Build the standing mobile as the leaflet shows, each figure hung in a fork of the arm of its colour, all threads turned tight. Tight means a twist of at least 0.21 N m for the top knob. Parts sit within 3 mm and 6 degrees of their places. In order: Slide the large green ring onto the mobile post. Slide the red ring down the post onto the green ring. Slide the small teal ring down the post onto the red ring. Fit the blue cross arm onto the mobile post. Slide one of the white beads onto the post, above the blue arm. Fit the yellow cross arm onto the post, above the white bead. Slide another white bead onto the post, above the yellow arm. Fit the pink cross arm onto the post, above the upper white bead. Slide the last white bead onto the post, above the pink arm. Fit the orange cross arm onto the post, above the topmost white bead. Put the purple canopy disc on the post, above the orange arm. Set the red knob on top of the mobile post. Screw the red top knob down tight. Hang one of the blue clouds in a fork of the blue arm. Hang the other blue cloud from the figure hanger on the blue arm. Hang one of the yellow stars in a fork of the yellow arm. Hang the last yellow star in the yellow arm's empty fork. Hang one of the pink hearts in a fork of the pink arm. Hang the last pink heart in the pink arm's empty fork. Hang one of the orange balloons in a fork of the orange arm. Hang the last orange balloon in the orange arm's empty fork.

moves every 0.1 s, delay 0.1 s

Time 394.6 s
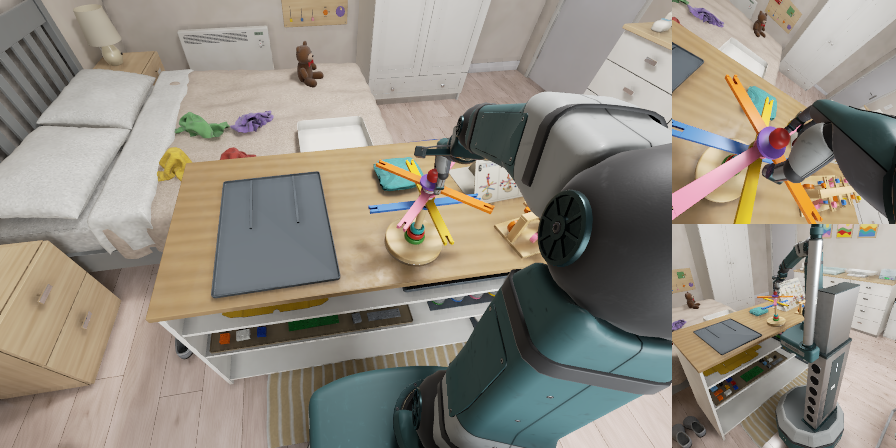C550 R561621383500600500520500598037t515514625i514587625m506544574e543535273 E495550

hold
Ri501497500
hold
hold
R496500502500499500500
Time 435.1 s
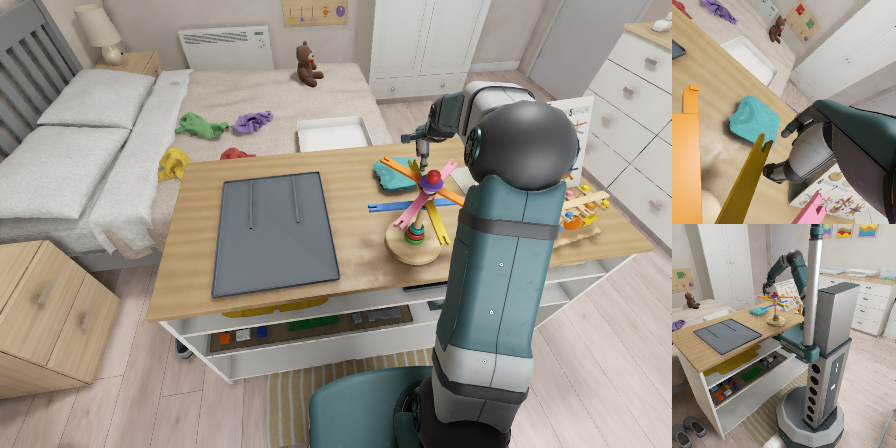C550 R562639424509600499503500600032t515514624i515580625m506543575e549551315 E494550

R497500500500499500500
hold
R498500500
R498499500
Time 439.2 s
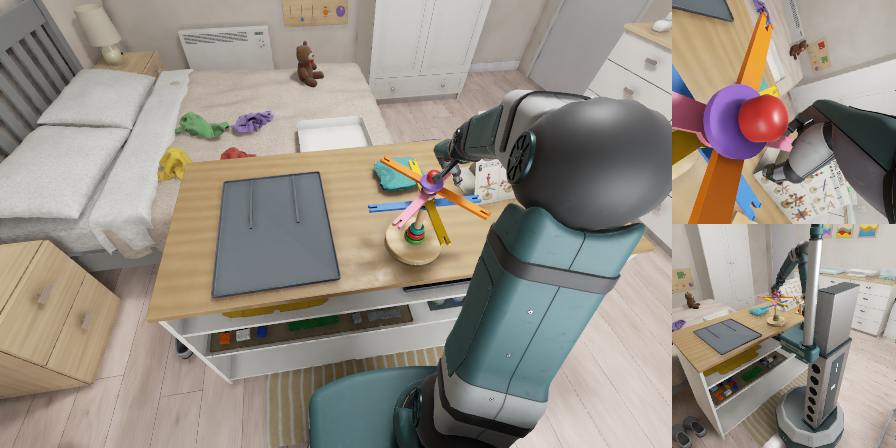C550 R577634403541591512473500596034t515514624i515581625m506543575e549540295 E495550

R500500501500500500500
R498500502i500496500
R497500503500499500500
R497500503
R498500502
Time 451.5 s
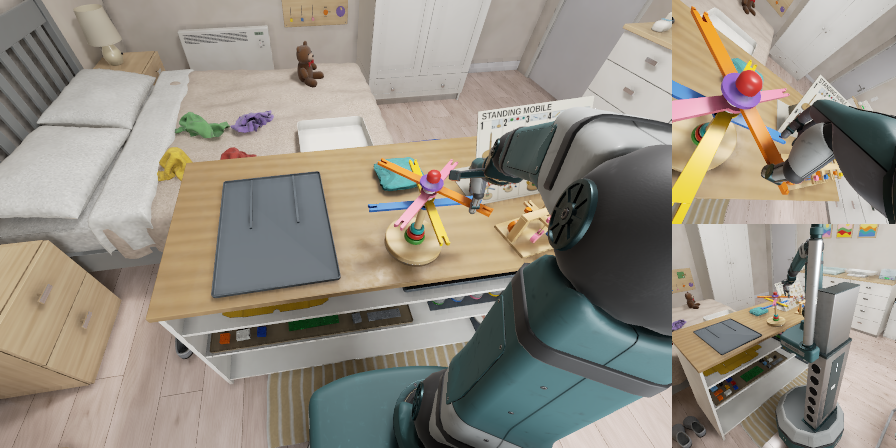C550 R582628375508600498525500597034t516512625i515579626m506543575e545535274 E494550

R496500497
R497500497
R498500498
hold
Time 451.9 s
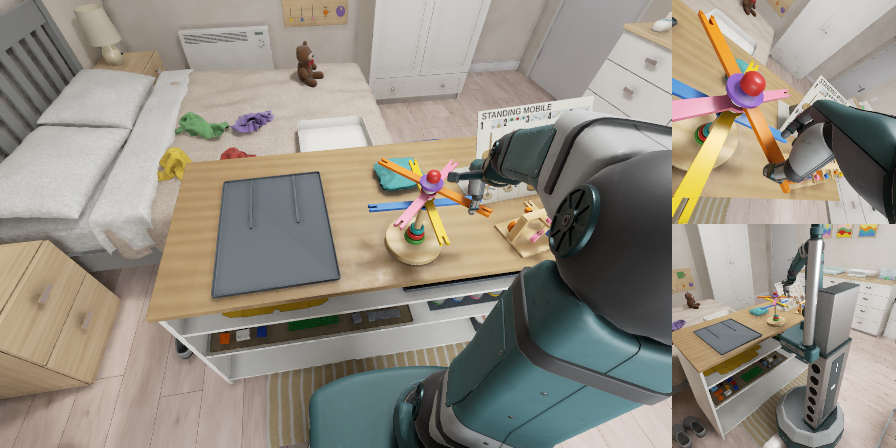C550 R580628374508600498525500597031t514515625i515579626m506543575e545535272 E494550

hold
Rt499501499
hold
R500500501t500500499
R500500502
hold
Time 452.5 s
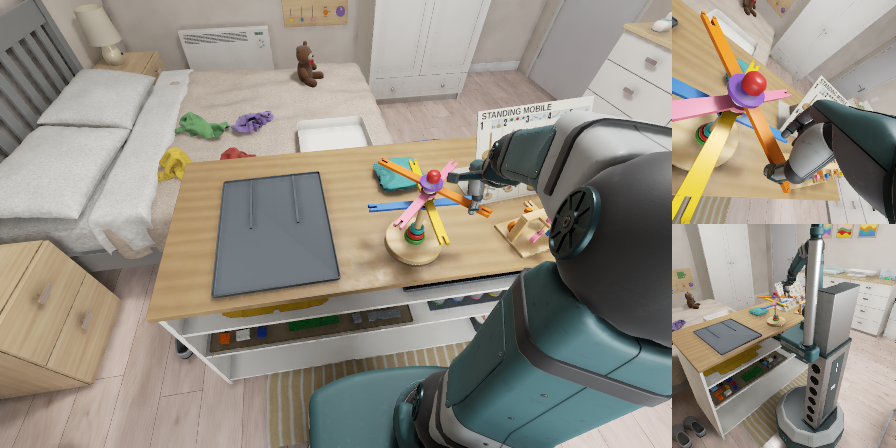C550 R580628374508600498525500597032t514515624i515579626m506543575e544535272 E494550

R501500502t500501500
R502500502
R502500502t501501501
R502500502
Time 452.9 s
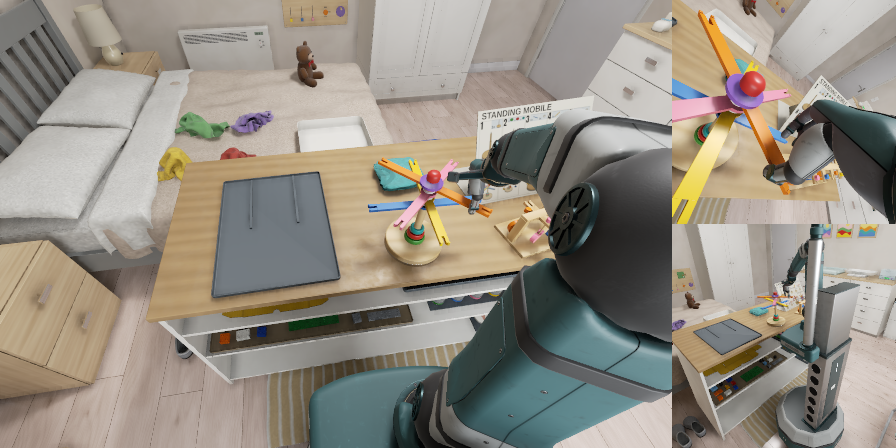C550 R581628374508600498525500597033t515513624i515579626m506543575e545535273 E495550

R502500502
R502500502t500503500
R502500503t499504500
R502500503
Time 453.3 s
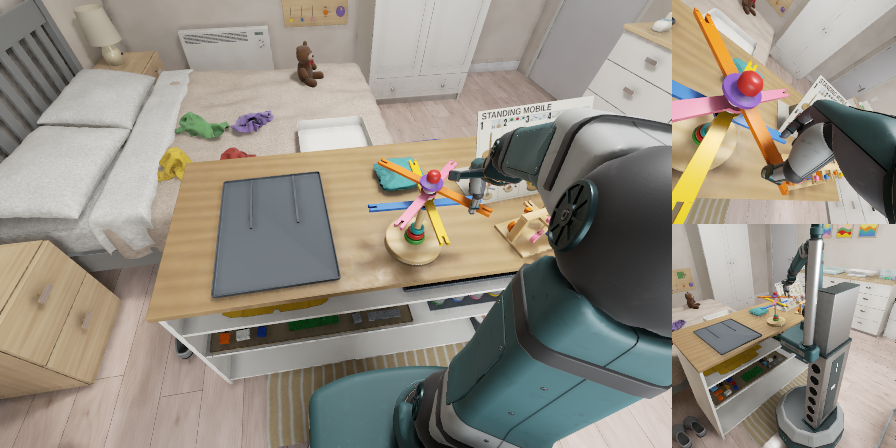C550 R581628375508600498525500597035t516512625i515579626m506543575e545535274 E494550

R502500502t499505500
R502500502
R502500502t499506499
R502501502
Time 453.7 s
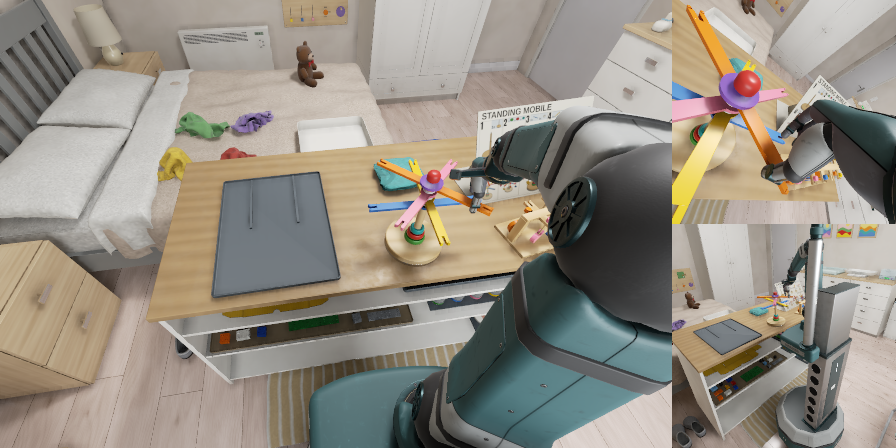C550 R582628375509600498525500597035t516512625i515579626m506543575e545535275 E495550

Rt498506499
R499500500t498506499
R497500498t498507499
R496500497
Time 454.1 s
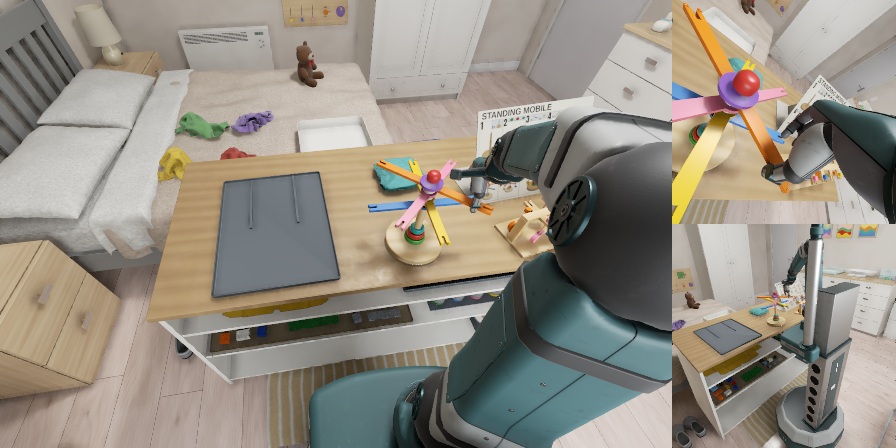C550 R582628375509600498525500597033t516513624i515579626m506543575e546535275 E495550

R496500497t498506500
R496500498
R497500498
R498500498t499503500
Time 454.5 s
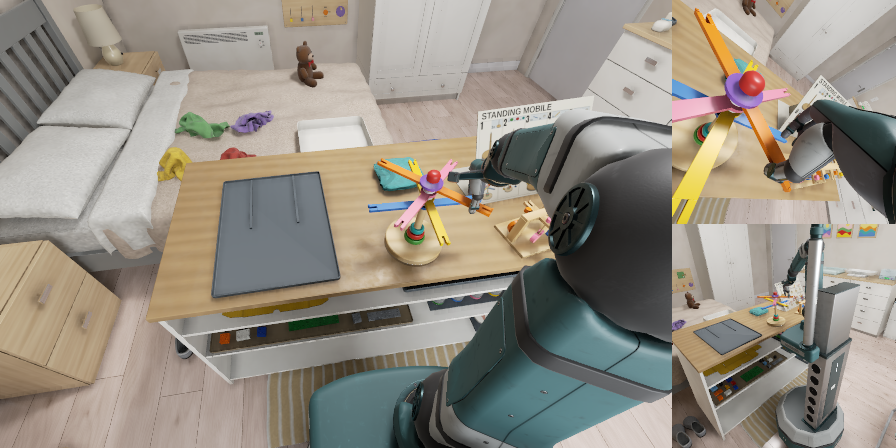C550 R581628374508600498525500597030t514516624i515579626m506543575e545535273 E494550

Rt500502500
R499500500500500500500t500501500
Rt501500500
hold
R501500501t501499500
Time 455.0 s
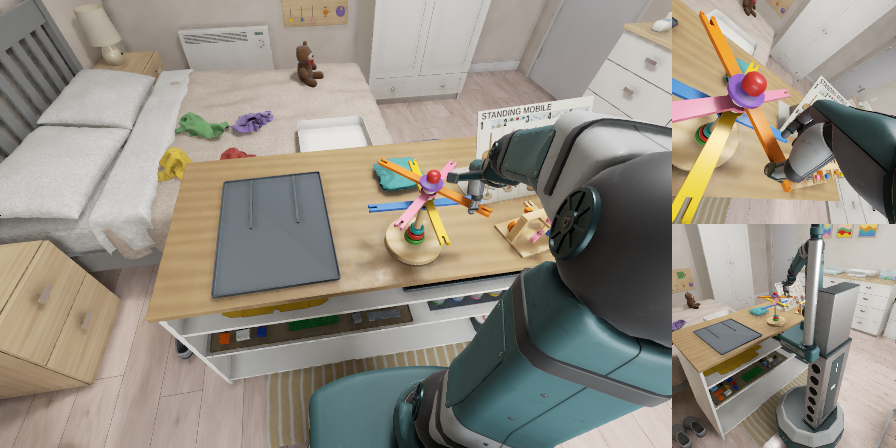C550 R580628374508600498525500597030t514516624i515579626m506543575e544535272 E494550

R501500502
R502500503t500499500
R502500503
R503500502
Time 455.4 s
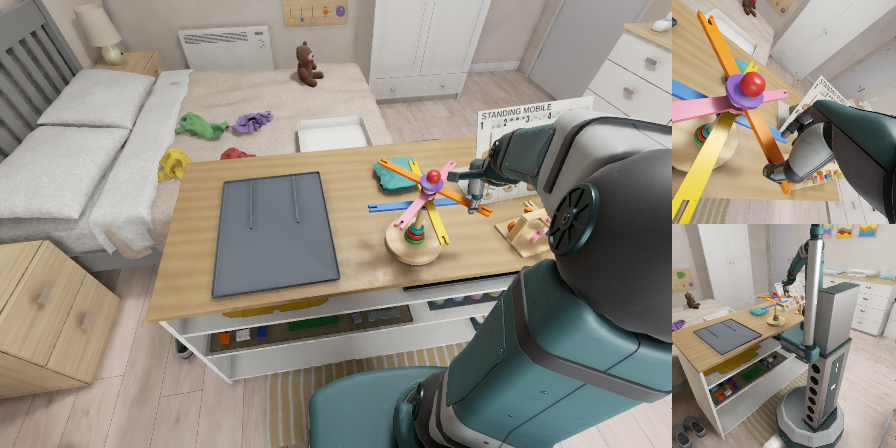C550 R581628374508600498525500597032t515514624i515579626m506543575e545535273 E494550

R503500502t500501500
R502500502
R502500503
R502500503500500500500
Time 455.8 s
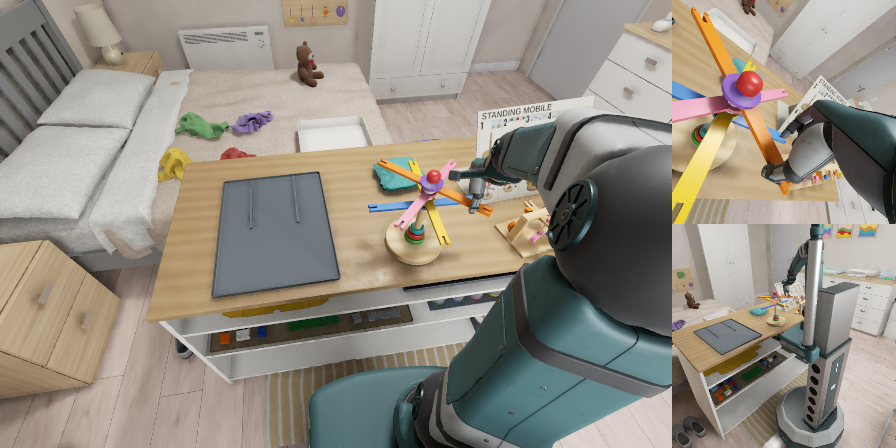C550 R582628375509600498525500597034t516512625i515579626m506543575e545535274 E494550

R503500503
R503500502t498503499
R502500502t498504499
R501500502500500500500t497505499
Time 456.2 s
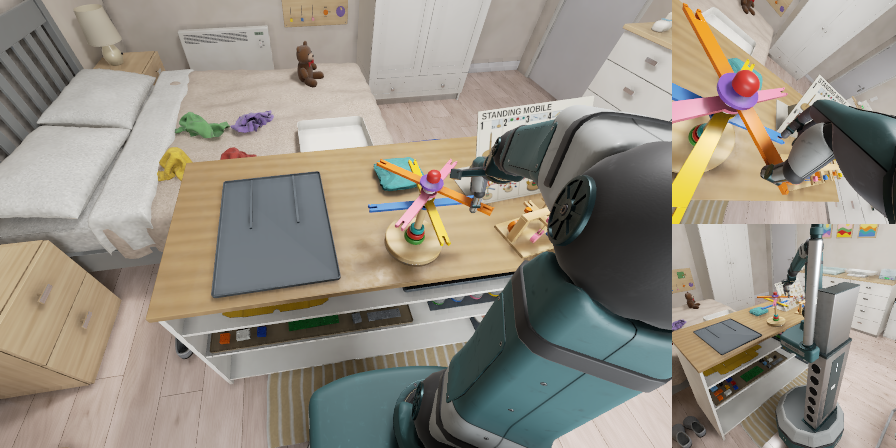C550 R583628376509600498525500597035t517511624i515579626m506543575e546535275 E494550

R501500501
R499500499t497506500
R497500498t497506500
R496500497t497506500
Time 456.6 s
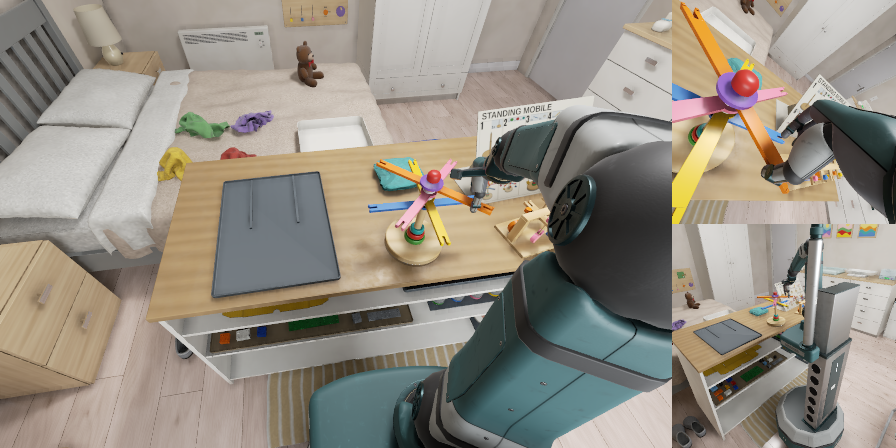C550 R582628376509600498526500597034t516512624i515579626m506543575e546535275 E494550

R496500496500499500500
R495500496t497505500
R496500497
R497500498t498502500
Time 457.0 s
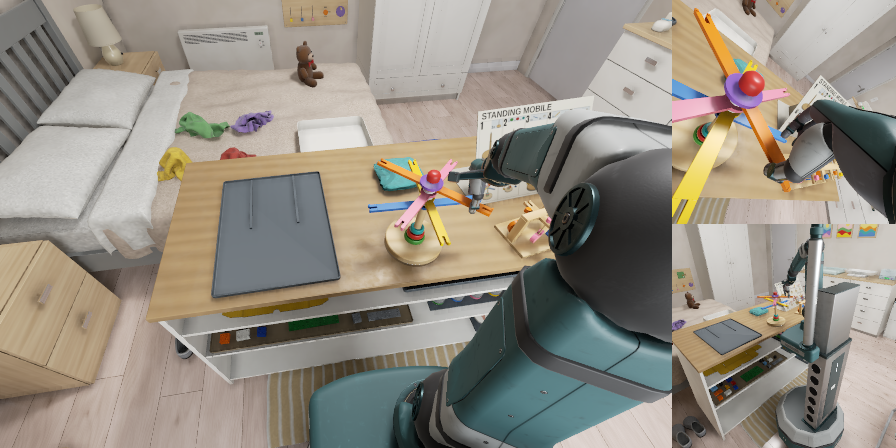C550 R581628374509600498525500597030t514516624i515579626m506543575e545535273 E494550

hold
Rt500500499
Rt501499500
R500498500
R500489500t501499500
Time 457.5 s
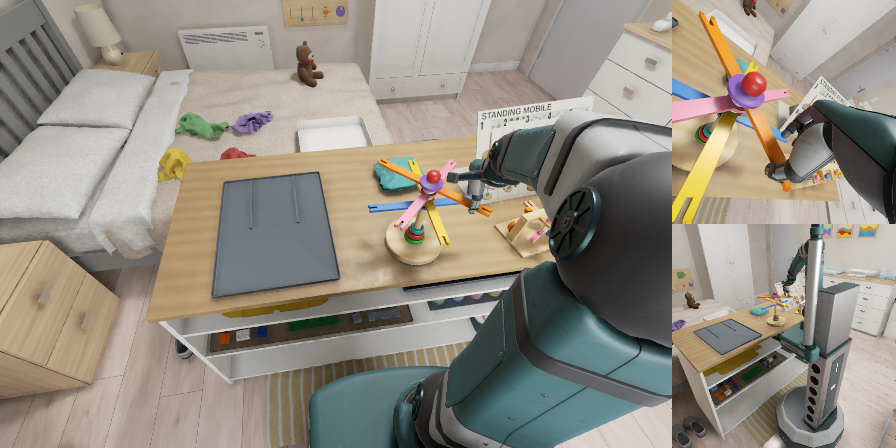C550 R580628374508600498525500597030t513516624i515579626m506543575e544535272 E495550

R500478502t501499500
R499474513502503503500
R497476526504507506500t501498500
R495483538506510509500
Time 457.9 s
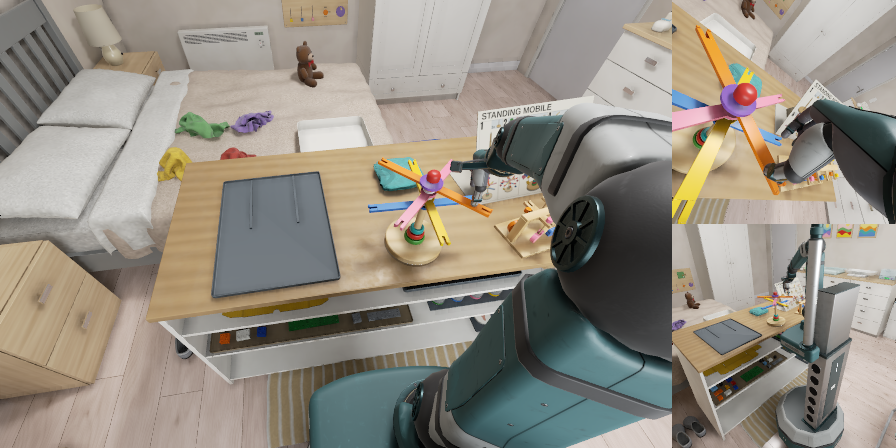C550 R580621376507600499526499597031t515515624i515579626m506543575e544535271 E494550

R491490545507512511500
R486498546507513513500
R482506545508512513500
R478514541508512513500
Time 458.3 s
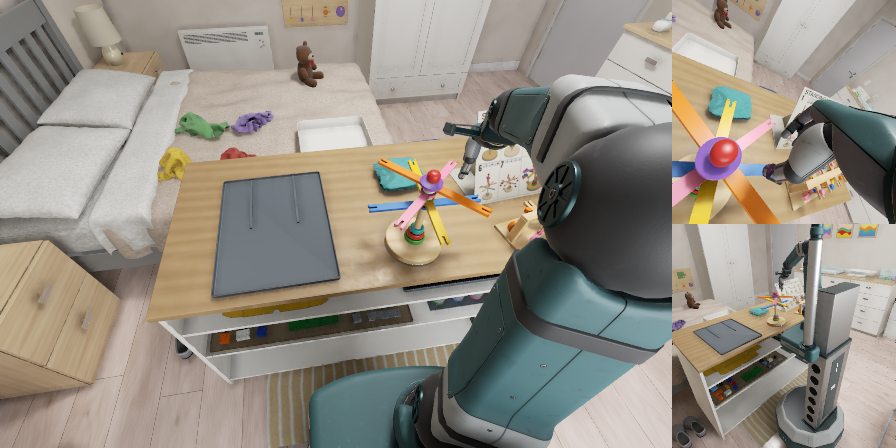C550 R576616393493599507541497591033t515514624i515579626m506543575e547536281 E495550

R474520537508512514500
R471530532507511514500
R470537525506509513500
R474539517505507510500
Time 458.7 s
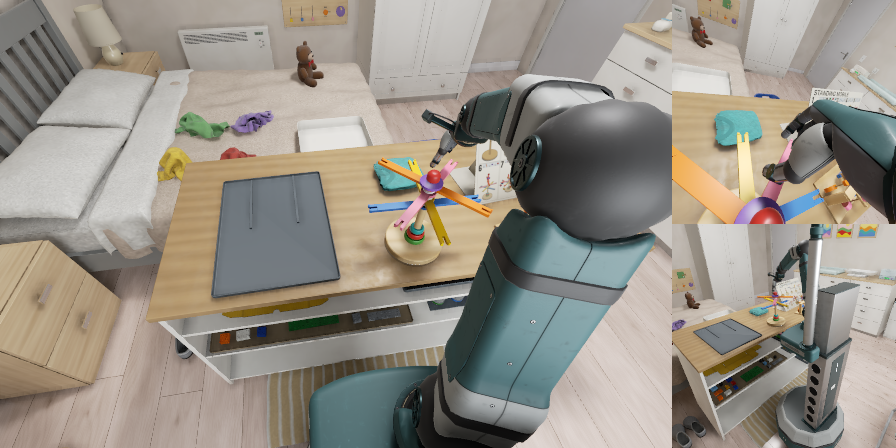C550 R566624408476595519556498583033t515514624i515579626m506543575e548540294 E494550

R482535510504505507500
R488525504502502504500
R492514501
R495504500
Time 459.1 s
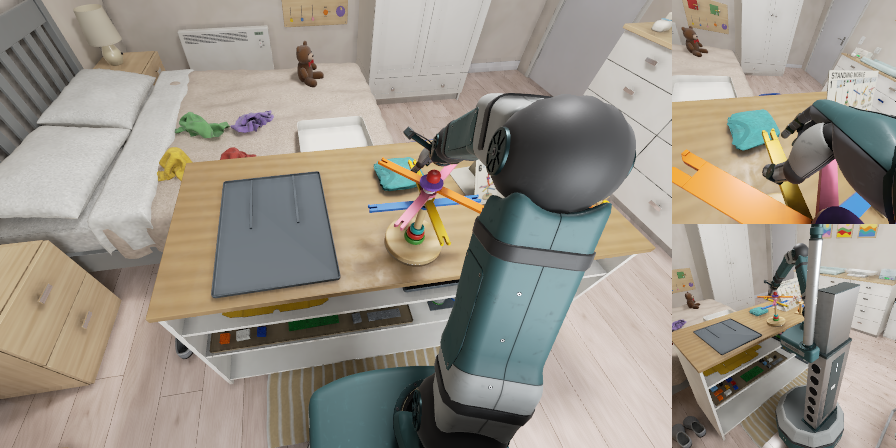C550 R558638414467591526562500578033t515514624i515579626m506543575e548543302 E495550

R497501499500499500500
R497500500
R497500500
R497500500i501500500
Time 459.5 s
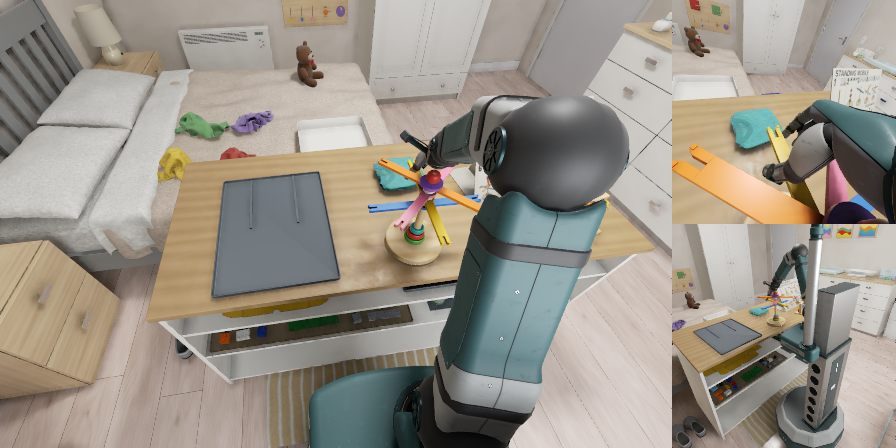C550 R556639414467591526562500579033t515514624i515580626m506543575e547544303 E494550

R497500500500499500500
R497500500
R497500500
hold
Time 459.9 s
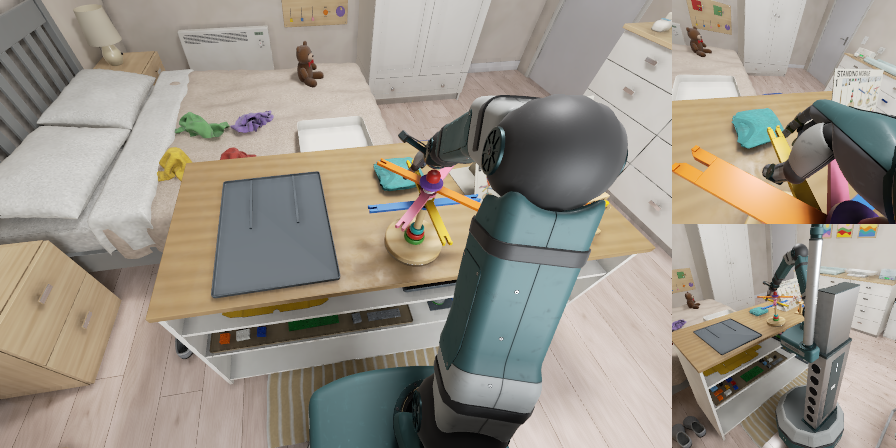C550 R555639414466591525561500579034t515514624i515581625m506543575e547544303 E494550

Ri501498500
R500500500
R502500500
R503500501
R504500501500501500500
